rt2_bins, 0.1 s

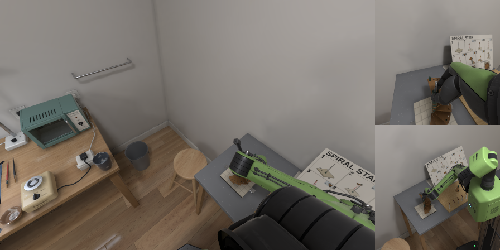R 305 -464 186, 43 -23 -88, -48 -88 0, 3, tips 16 33 125, 16 58 126, 7 43 67, -10 41 60. Base. Head -29 46. Camera 121 -39 803, 61 -33 -72, -48 -88 0

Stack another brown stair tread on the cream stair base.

0 128 128 124 128 128 128 255 128 128 128 128 128 128 128 128 128 128 128 128 128 128 128 128 128
